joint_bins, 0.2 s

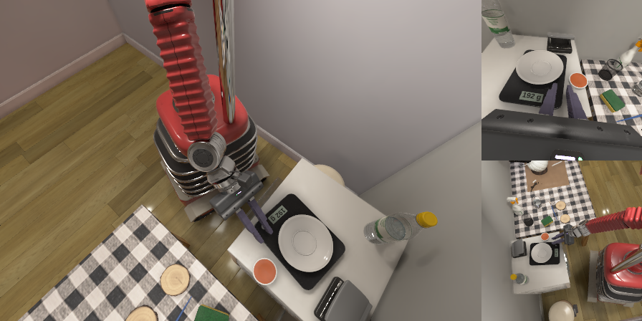R joints -75 12 129 112 20 50, 90 598 59, -13 75 -64, 98 17 1, 24. Camera 194 638 685, -24 -37 -90, -85 53 1

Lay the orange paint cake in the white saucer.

135 136 116 112 132 141 118
